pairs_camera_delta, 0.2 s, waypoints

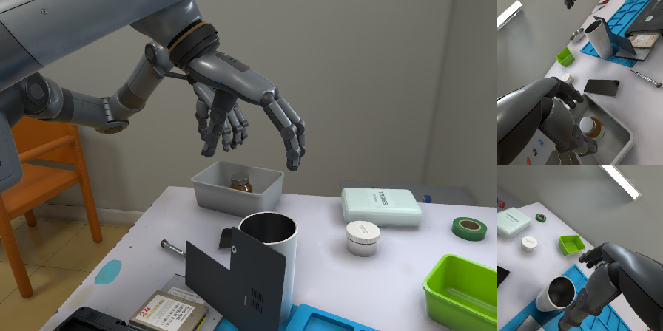R 3 -21 506, 3 92 40, 98 5 -20, 96, tips 17 -13 122, 29 106 124, 6 107 125, -18 107 121. L -73 -60 865, 3 91 40, -71 -26 65, 71, tips 16 -3 124, 27 -90 125, 6 -90 125, -16 -90 121. Camera 456, -3 -92 -40

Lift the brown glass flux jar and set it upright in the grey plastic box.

done
